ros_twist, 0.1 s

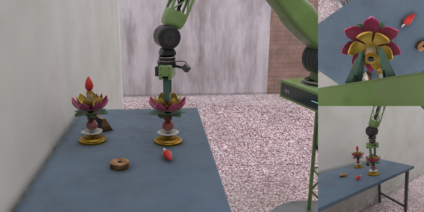R 743 -12 937, 0 0 -100, 43 90 0, 34. Base. Camera 1171 1495 1333, -24 -93 -26, -97 26 -2

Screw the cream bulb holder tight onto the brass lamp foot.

twist: {linear: {x: 0.000, y: 0.000, z: 0.000}, angular: {x: 0.00, y: 0.00, z: 0.38}}
gripper: {position: 0.018}
cmd_vel: {linear: {x: 0.000, y: 0.000}, angular: {z: 0.00}}
